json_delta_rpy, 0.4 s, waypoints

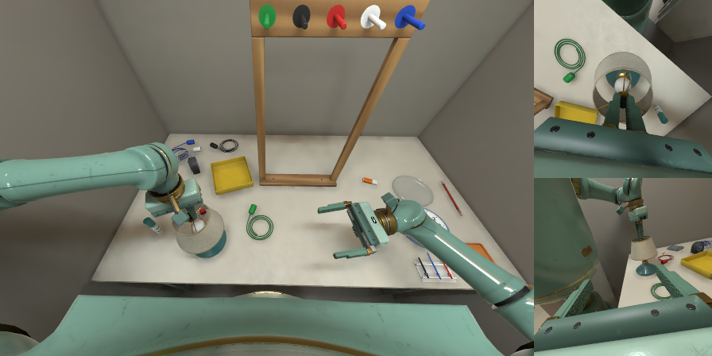R 288 -158 220, -16 98 -8, 99 16 -3, 110. L 327 222 212, -1 0 -100, -38 92 0, 11. Base. Camera 114 1 670, 61 1 -80, 2 -100 0

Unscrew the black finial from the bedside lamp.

{"right": {"position": {"x": 0.2, "y": 0.1, "z": 0.0}}, "left": {"position": {"x": 0.3, "y": 0.0, "z": -0.4}, "grip": 0.24}}
